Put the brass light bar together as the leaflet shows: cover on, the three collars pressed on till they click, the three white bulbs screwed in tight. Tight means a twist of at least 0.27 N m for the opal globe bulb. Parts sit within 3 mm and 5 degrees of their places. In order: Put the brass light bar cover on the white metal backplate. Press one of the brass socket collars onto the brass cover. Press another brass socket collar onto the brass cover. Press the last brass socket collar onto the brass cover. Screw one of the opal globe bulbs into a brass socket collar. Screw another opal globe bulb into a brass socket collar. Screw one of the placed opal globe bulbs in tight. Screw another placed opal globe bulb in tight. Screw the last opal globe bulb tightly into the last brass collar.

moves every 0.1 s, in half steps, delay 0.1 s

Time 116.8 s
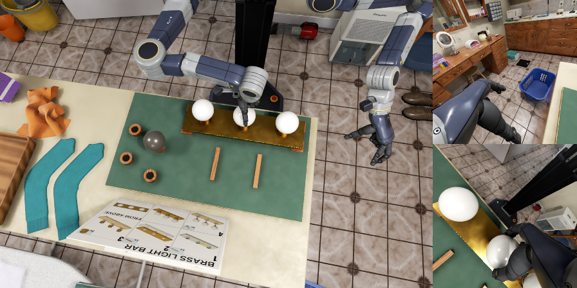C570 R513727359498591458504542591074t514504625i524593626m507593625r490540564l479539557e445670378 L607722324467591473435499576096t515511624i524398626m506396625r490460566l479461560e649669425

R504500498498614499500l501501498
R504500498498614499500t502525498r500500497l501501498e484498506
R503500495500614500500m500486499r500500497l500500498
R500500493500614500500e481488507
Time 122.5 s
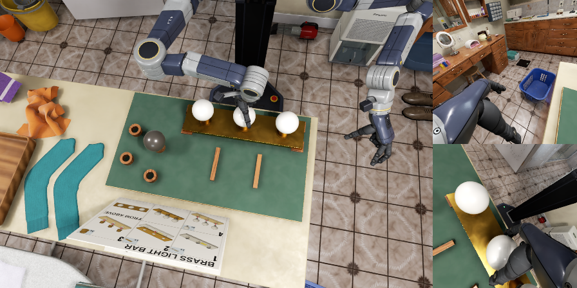C570 R513728359511591459476542588091t515494624i524600626m506600625r490540566l479539559e445670378 L607722324468591473435499576096t515511624i524398626m506396625r490460566l479461560e649669425

R499498502498510499500t500511500i500491499m500488500
R499498502498516499500t500501500i500502500m500499500
R501498503500530500500t501511501i499497501m500495500r500500499l500500499
R503498502500566500500t502521500i499492501m500490499r500500497l500500497e500500500
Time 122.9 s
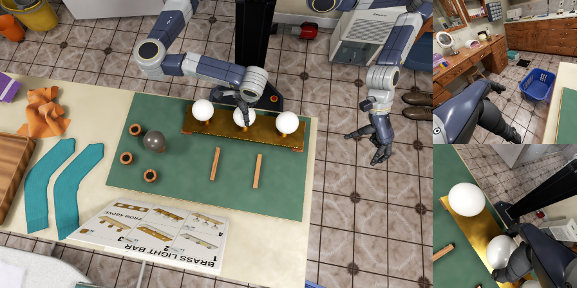C570 R513728359507591458486542590077t515502624i524594626m506594625r490540566l479539559e445670378 L607722324468591473435499576096t515511624i524398626m506396625r490460566l479461560e649669425

R506500502500598500500t502528498i499487501m500485499l501500497
R506500499500612500500r500500497e491504504
R504500498500614500500i499487501m499485499r500500497l501501498
R504500498498616499500l500500498e484498506
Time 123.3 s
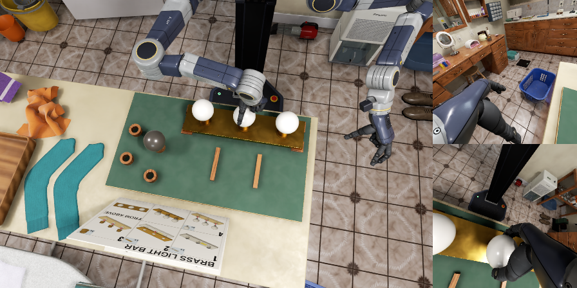C570 R513728359476591465550542576074t515505625i525594626m507594625r490540563l479540556e444671378 L607722324467591473435499576096t515511624i524398626m506396625r490460566l479461560e649669425

R503500495498616499500r500500497l500500498
R502500494498614499500r500500497l500500498e477490509
R500500493500616500500
R497500493500616500500r500501497l500501498e483480508
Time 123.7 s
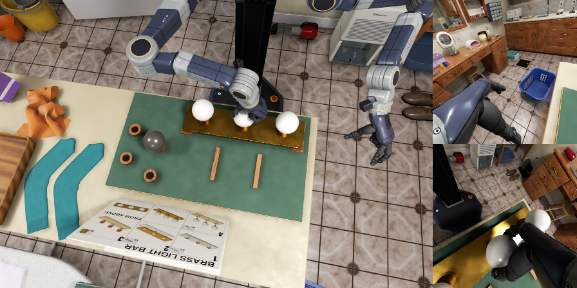C570 R514728358458591496590542509073t516505625i525593626m506593625r490540559l479540554e440670380 L607722324468591473435499576096t515511624i524398626m506396625r490460566l479461560e649669425

R497500493498616499500
R494500494498616499500
R493500496500614500500i498488500r499501499l500501499e492480505
R490500496500614500500e502474501
